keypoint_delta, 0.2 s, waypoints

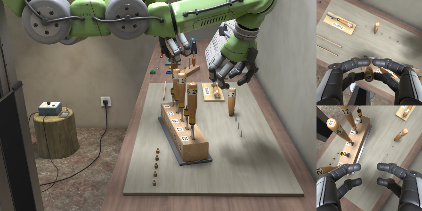R 183 334 965, -18 94 29, 85 0 53, 32, tips 18 -24 131, 18 24 130, -18 24 130, -18 -24 131. L 58 307 1143, 33 94 12, 36 -1 -93, 3, tips 18 13 127, 18 -6 126, -18 -16 131, -18 16 131. Base. Camera 535, -1 38 93, 100 3 0

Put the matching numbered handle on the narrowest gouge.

R501500501504501501496501497t500500500i500500500m500501500r500499500 L496514496496500504499500496t500501501i500501500m500510495r500490495 B499500500
